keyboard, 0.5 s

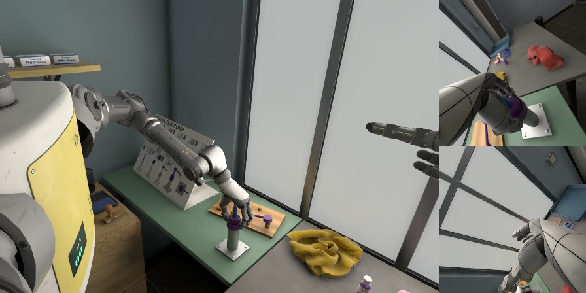R 282 147 379, -29 9 95, 89 41 23, 104, tips 9 -10 133, 25 112 135, 7 113 135, -11 113 131. L 75 622 759, 0 100 1, -89 -1 46, 43, tips 14 -21 134, 25 -80 136, 6 -80 135, -11 -45 61. Base. Camera 1598, 2 41 91, 100 -4 0

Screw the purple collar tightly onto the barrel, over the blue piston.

R> s1 L> d1 w1 e44 x15 ring 0 -1 -1
